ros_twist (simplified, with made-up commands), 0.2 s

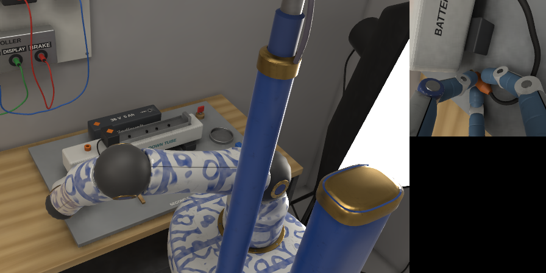R 464 304 855, 74 -30 -60, -55 22 -80, 10, tips 0 -9 147, 13 6 147, -14 7 147. Base. Camera -475 548 1797, 65 -46 -61, -50 -86 11

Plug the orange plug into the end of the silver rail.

twist: {linear: {x: -0.004, y: 0.000, z: -0.001}, angular: {x: 0.00, y: 0.00, z: 0.00}}
gripper: {position: 0.000}
thumb: {thumb_x: 0.000, thumb_y: 0.008, thumb_z: -0.003}
index: {index_x: -0.012, index_y: -0.007, index_z: -0.007}
middle: {middle_x: 0.015, middle_y: -0.007, middle_z: -0.009}
cmd_vel: {linear: {x: 0.000, y: 0.000}, angular: {z: 0.00}}
